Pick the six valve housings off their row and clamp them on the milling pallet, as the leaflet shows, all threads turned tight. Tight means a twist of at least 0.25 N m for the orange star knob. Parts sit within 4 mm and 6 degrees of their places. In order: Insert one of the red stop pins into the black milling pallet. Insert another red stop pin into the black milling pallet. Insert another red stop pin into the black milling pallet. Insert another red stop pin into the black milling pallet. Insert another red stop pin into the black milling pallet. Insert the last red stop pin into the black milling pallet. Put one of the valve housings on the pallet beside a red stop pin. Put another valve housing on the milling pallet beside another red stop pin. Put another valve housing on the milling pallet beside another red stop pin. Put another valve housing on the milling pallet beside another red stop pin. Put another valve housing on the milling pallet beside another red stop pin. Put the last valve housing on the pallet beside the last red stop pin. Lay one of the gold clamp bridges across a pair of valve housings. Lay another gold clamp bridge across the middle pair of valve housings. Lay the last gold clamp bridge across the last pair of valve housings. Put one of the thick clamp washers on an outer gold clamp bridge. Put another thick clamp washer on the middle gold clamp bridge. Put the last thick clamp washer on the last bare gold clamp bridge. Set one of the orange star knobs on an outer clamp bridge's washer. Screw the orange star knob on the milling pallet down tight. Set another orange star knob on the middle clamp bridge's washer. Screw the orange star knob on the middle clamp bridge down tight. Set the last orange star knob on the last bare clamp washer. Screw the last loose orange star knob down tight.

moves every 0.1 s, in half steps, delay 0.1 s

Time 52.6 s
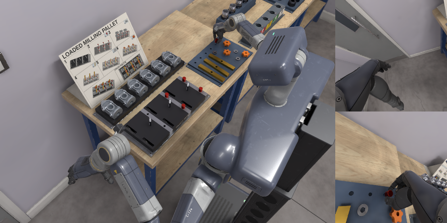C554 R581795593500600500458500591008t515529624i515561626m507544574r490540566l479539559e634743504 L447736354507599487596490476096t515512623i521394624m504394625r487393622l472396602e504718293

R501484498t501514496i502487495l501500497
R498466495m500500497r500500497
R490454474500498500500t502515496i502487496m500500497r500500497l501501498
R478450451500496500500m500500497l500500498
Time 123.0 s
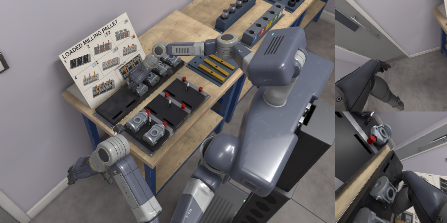C554 R471794503474594522435500424051t515513625i524578626m506578625r490540565l479539559e575730508 L447736354507599487596490476096t515512623i521394624m504394625r487393622l472396602e504718293

Rt504543486i498478495m499477493r500500497
Rr500500497l501501498
Rr500500497l500500498
Rr500500497l500500498
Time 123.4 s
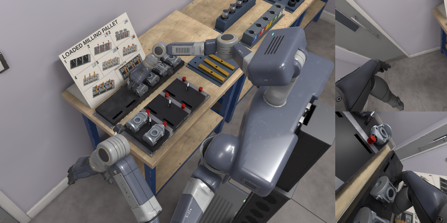C554 R472794503475594522435500424049t516514624i524578625m506578625r490540561l479540555e575730508 L447736354507599487596490476096t515512623i521394624m504394625r487393622l472396602e504718293

R503496499
R503482499t503543486r500501497l500501498
R503466499
R507446494499508502500
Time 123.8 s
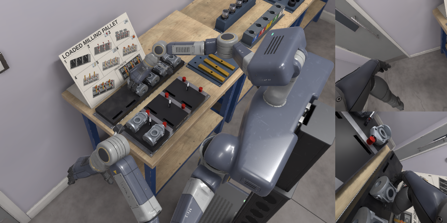C554 R471792503475594522435500424049t516514625i523578625m505578625r490540558l478540553e575730508 L447736354507599487596490476096t515512623i521394624m504394625r487393622l472396602e504718293

R511436490501516503500r500501499l500501499
R518448484502524501500e516448518
R520468478500532500500e513442514
R521480476498536499500t502543486r500501499l500501499e513440510
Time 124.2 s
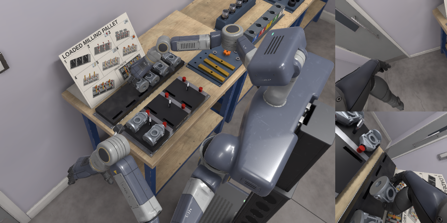C554 R474781501477594526425501434049t516514625i523578625m505578625r490541557l478541552e579721511 L447736354507599487596490476096t515512623i521394624m504394625r487393622l472396602e504718293

R523482477498536499500e505436504
R523482477500536500500e494432498
R524484475500536500500e492432492
R523488473498536499500
